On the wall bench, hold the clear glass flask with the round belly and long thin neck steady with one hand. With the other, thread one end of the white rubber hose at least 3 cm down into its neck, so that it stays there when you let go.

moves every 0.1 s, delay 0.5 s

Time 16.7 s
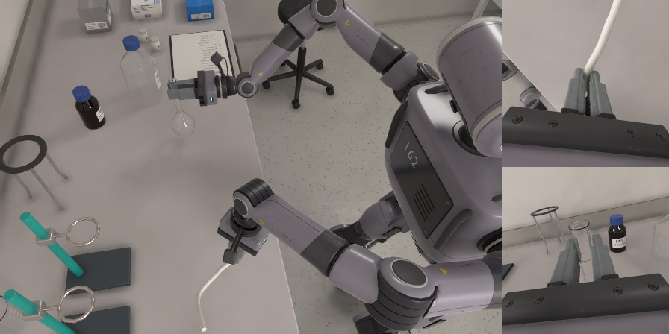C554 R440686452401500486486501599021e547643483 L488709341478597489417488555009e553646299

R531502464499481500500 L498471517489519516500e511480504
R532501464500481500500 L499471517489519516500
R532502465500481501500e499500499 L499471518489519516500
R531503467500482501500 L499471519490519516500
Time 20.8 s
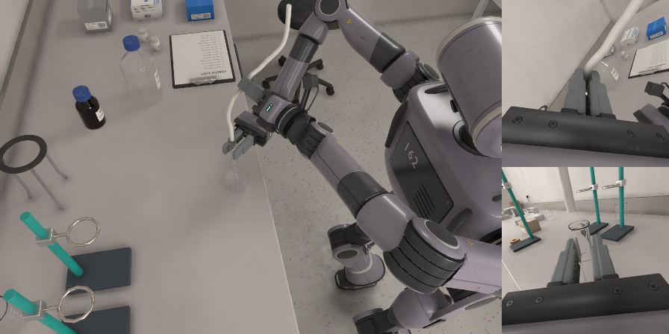C554 R482694404442497419418500558021e550648489 L493646415436500577553572544009e559631308

L500519500501500498500
L499521499502500497500
L497522498503500496500
L497523498505500495500
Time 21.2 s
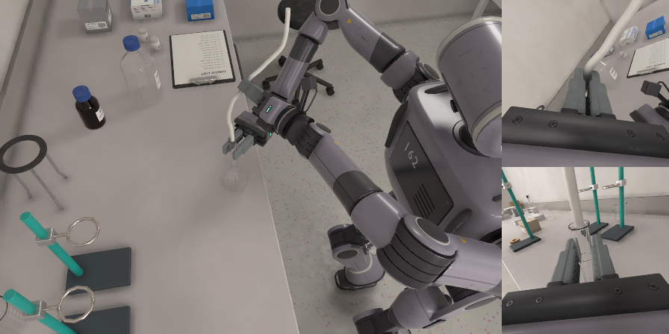C554 R482694404442497418418500558021e550648489 L493650417436500577553572544009e557634310

L496521497507500492500
L495519495508500490500
L494516494510500488500
L493514495511500487500
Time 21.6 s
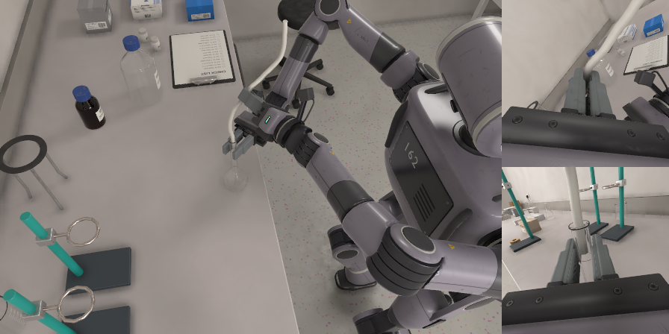C554 R482694404442497419418500558021e550648489 L493658417436500577555570546009e554639309

L493513495511500487500
L493512494510500488500
L493511494510500488500
L494511495511500487500
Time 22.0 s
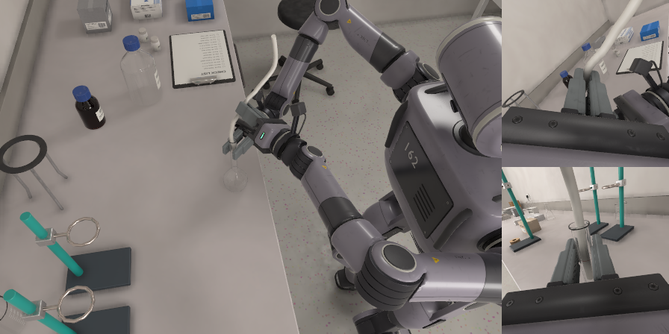C554 R482694404442497419418500558021e550648489 L491666415436500577563557552009e551649307

L494512496511500487500
L494512496510500488500
L495512496508500490500
L496512496507500492500
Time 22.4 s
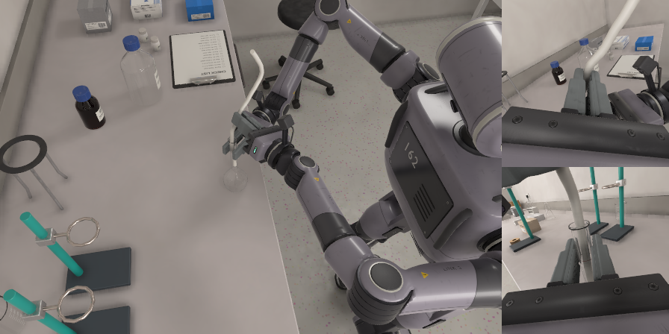C554 R482694404442497419418500558021e550648489 L489672413436500577572536560009e549660304

L497511497506500494500
L497510497504500495500
R500500501 L498507498502500497500
L499505499501500498500
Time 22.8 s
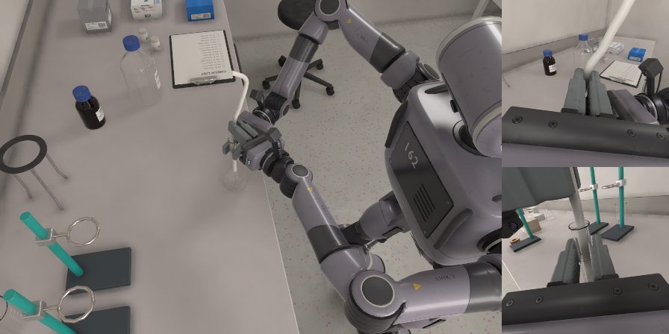C554 R482694404442497418418500558021e550648489 L486677411436500577576513563009e549669303

hold
hold
hold
hold
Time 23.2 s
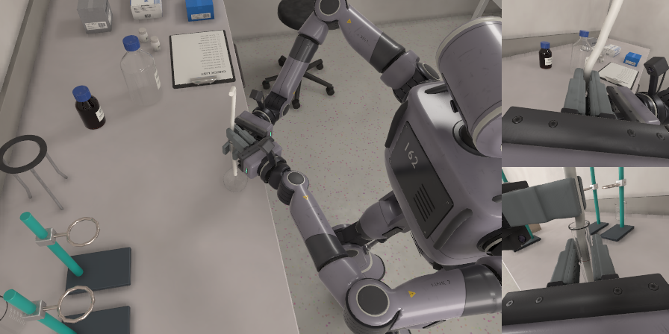C554 R482694404442497418418500558021e550648489 L485681410436500577577502564009e549676302

hold
hold
hold
hold
